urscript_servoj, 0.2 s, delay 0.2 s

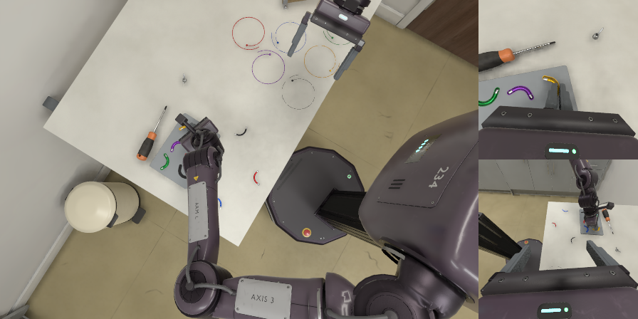R joints 62 69 -59 120 -66 29 -140, 391 -116 320, -12 73 -67, 97 23 9, 110. L joints 59 40 -96 83 -24 -32 -78, 593 164 32, 56 -10 -83, -18 -98 0, 4. Torso joints 832. Camera 353 214 940, 6 -7 -100, -78 -62 0
servoj([1.0753, 1.2028, -1.0240, 2.0940, -1.1470, 0.5143, -2.4401]) # right
rq_move(0) # right
servoj([1.0241, 0.7053, -1.6761, 1.4414, -0.4127, -0.5559, -1.3698]) # left
rq_move(246) # left
set_torso([0.832])

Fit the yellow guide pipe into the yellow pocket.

servoj([1.0746, 1.2042, -1.0236, 2.0951, -1.1461, 0.5150, -2.4401]) # right
servoj([1.0157, 0.6823, -1.6856, 1.3988, -0.3813, -0.5393, -1.3918]) # left
rq_move(209) # left
